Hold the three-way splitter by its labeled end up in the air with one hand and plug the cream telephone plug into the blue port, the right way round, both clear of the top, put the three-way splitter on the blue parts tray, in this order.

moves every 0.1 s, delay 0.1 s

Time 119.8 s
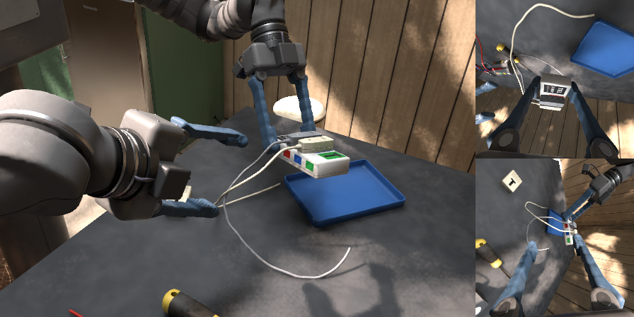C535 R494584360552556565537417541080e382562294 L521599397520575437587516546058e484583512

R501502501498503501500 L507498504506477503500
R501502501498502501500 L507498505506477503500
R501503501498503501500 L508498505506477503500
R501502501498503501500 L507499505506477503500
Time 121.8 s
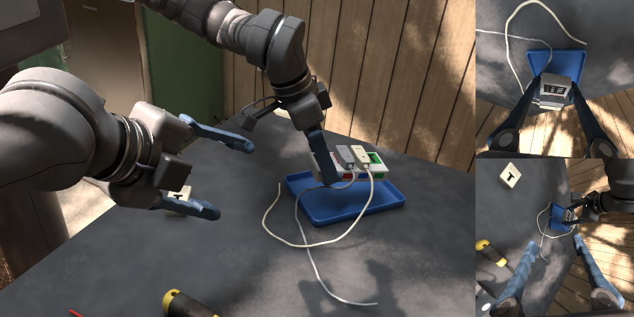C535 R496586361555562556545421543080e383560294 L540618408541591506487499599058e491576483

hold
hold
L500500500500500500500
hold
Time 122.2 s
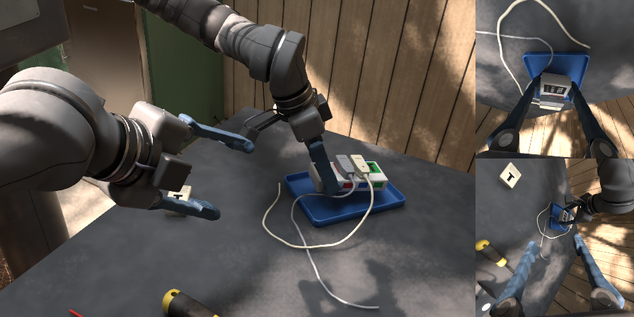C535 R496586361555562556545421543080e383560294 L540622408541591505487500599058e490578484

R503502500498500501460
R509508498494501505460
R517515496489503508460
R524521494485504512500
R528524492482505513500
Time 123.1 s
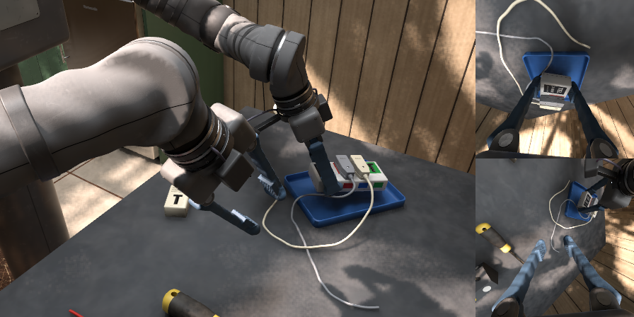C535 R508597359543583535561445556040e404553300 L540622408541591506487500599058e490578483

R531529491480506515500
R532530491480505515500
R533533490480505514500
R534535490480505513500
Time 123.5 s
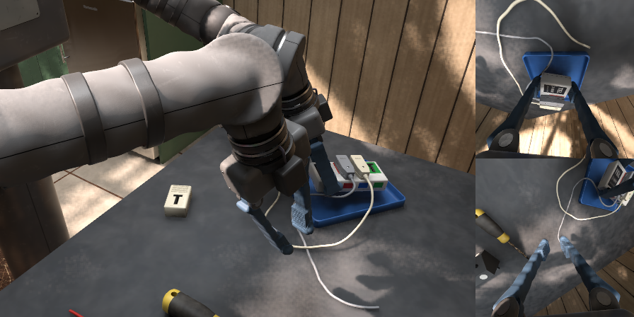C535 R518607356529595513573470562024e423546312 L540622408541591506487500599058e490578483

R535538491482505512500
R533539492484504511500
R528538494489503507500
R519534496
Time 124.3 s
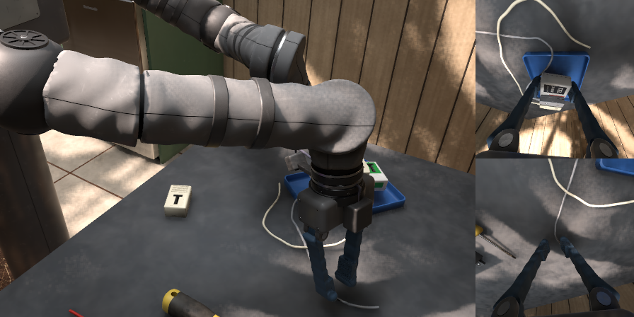C535 R535628351511598486580500560024e446548349 L540622408541591505487500599058e490578483

hold
hold
R500500500
R500500501500501500493
R498502505500505501500
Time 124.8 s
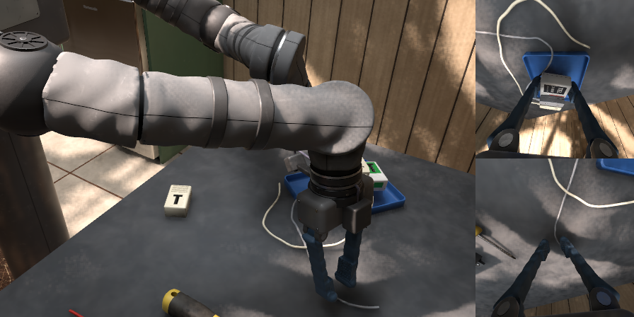C535 R535628351511598486580500560024e446548349 L540622408541591505487500599058e490578483

R496505510501510501500
R495510511501512501500
R495514509501512501500
R497516505
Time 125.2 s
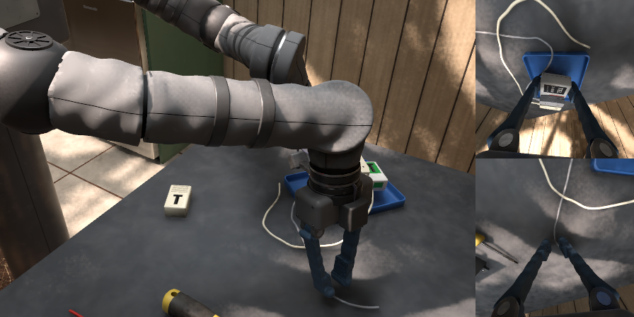C535 R534630354509599486585500553017e447549351 L540622408541591505487500599058e490578483

R499514502
R500509501
hold
R500503500500500500484
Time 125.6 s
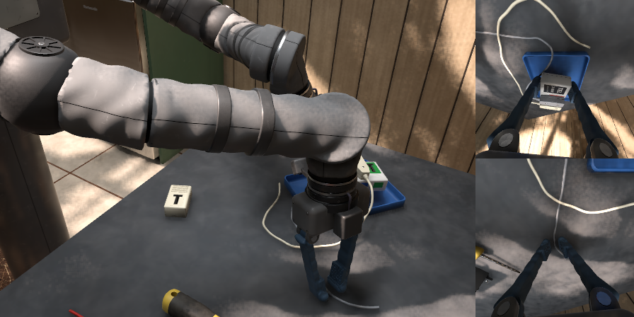C535 R533634355507599486588500547017e447551355 L540622408541591505487500599058e490578483

hold
hold
hold
hold
hold
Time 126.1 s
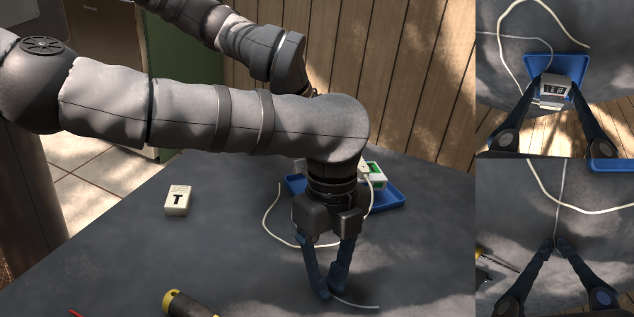C535 R533634355507599486588500547000e447552355 L540622408541591505487500599058e490578483

hold
hold
R499495499
R498489499500501500500
R496484498500503500500
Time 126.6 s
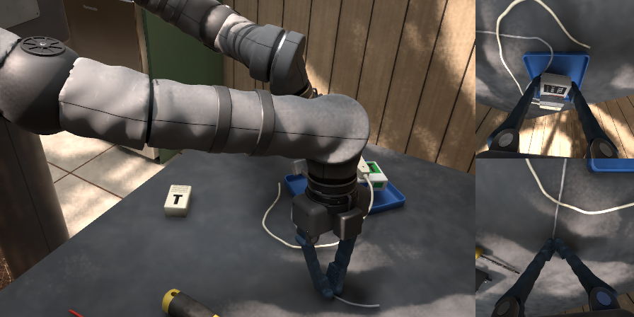C535 R533634355507599486588500547000e447552355 L540622408541591505487500599058e490578483

R494483498500504500500
R495488498500504500500
hold
hold
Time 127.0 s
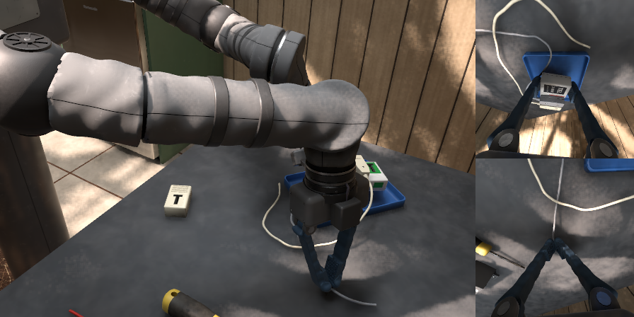C535 R532629354507599485590500544000e446548349 L540622408541591505487500599058e490578483

hold
hold
R493493498500506500500
R486486496500512500500e492495477
R479481492500519500500
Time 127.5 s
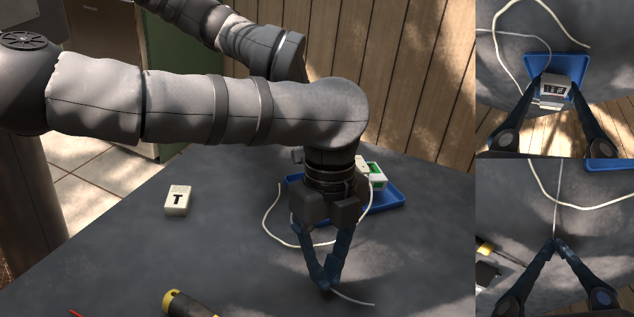C535 R531629354507599485591500542000e446548349 L540622408541591505487500599058e490578483

R476482491501522500500 L499499499
R474485491500525500500
R473488491500525500500 L499498499
R473491491500525501500
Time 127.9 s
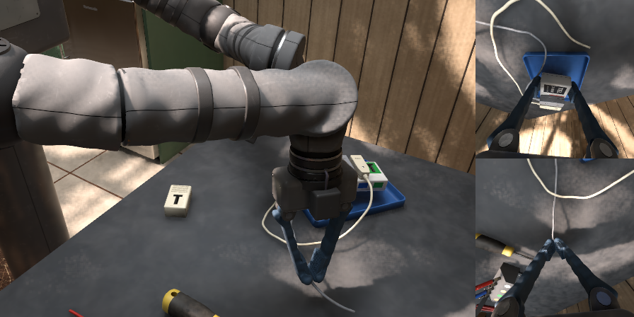C535 R523623351504599484598500520000e442545338 L540622408541591505487500599058e490578483

R473493491501525501500
R473494491501525501500 L500499499
R473495491500525501500 L500499499
R473497491500525501500 L500499498
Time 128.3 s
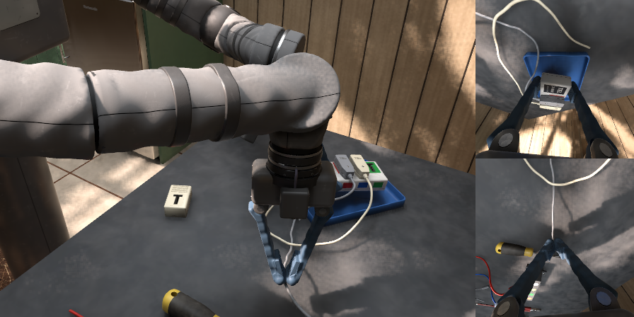C535 R514620349499599484600500490000e438544330 L540622408541591505487500599058e490578483

R473499491500526501500 L499499498
R472501491500526500500e484507480
R471502491500525500500e482509480 L499498499
R470505490500524500500 L500498499
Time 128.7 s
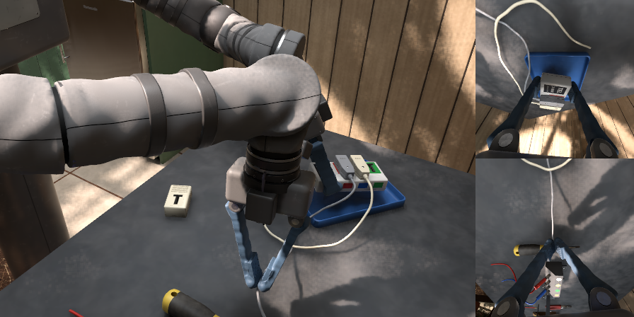C535 R505619346494599485592500462000e433544323 L540622407541591505487500599058e490578483

R471508491500523501500 L500498499
R475514492500518501500 L500499499
R481517494500512501500 L500499499
R488514496
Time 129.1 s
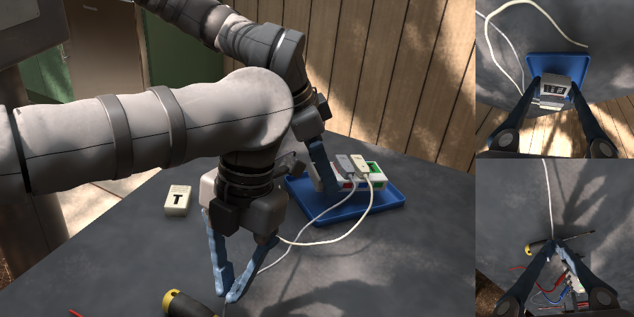C535 R496621343491599487579500439000e426548316 L540621407541591505487500599058e490578482

hold
hold
hold
L499508499
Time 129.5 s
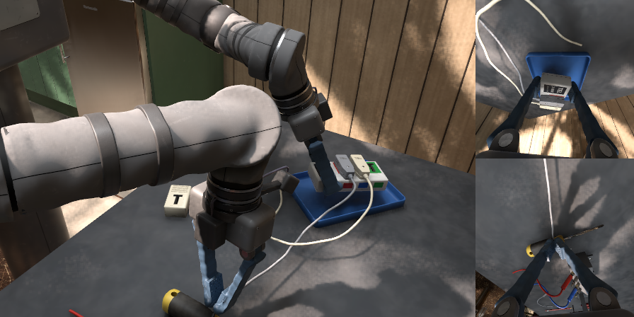C535 R493625342490599488576500435000e424550315 L540621407541591505487500599058e490578482

L498516499
R500500500 L498522500
L499523500
L500520500
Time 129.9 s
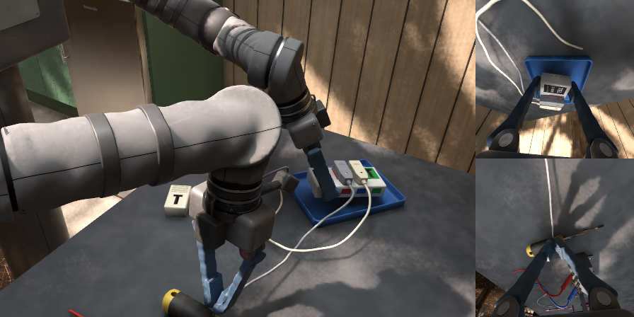C535 R493625342489599488576500435000e424550315 L539625407541591506487500599058e489579482

R500500500500500500526 L500517500500500500515
L500511500
hold
hold
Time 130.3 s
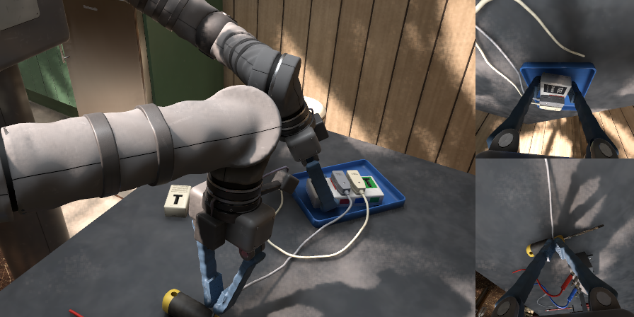C535 R493625342489599488576500435000e424550315 L539630407541591506487500599059e488581482

hold
hold
hold
hold
R499490500500500500540 L498489500
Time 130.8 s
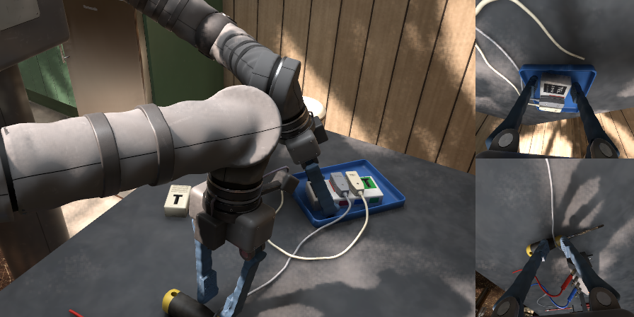C535 R493625342489599488576500435026e424550315 L539632407541591506487500599074e488582482

R498479501500500500540 L496477500
R495465502500500500540 L494462499
R492459504501500500540 L492454499
R489454505501500500540 L491448498
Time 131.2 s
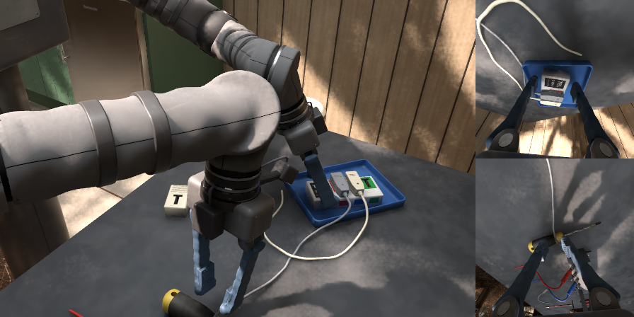C535 R492620342490599487576500435039e424547314 L538626407541591505487500599074e489580482

R487453505e494475490 L489446498500500500500
R486455506e495477492 L489448498
R487461506 L490454499e516466499
R491474504 L493469499e514471500
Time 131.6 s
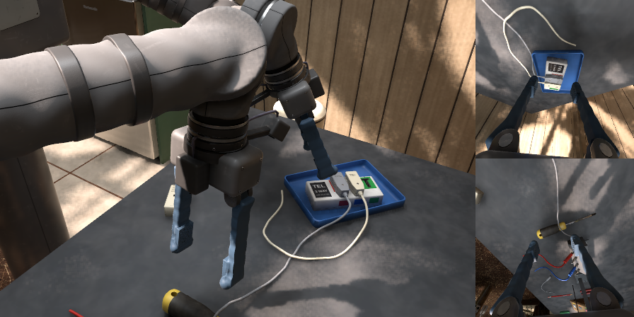C535 R488604344490599488576500435079e422538310 L535608406541591505487501599074e493573481

hold
hold
hold
hold
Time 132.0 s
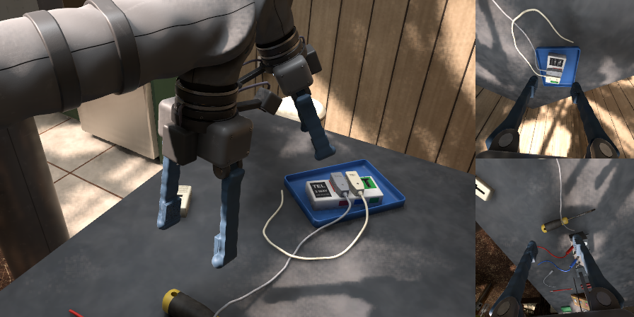C535 R486598345490599488576500435079e421535309 L533601406541591505487500599074e496566482

hold
hold
hold
hold
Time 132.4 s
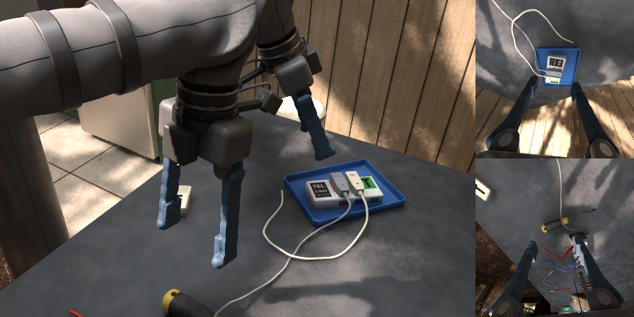C535 R486598345490599488576500435079e421535309 L533601406541591505487500599074e496566482

hold
hold
hold
hold
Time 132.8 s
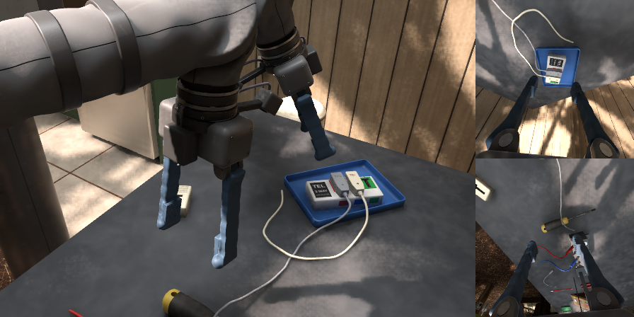C535 R486598345490599488576500435079e421535309 L533601406541591505487500599074e496566482

done
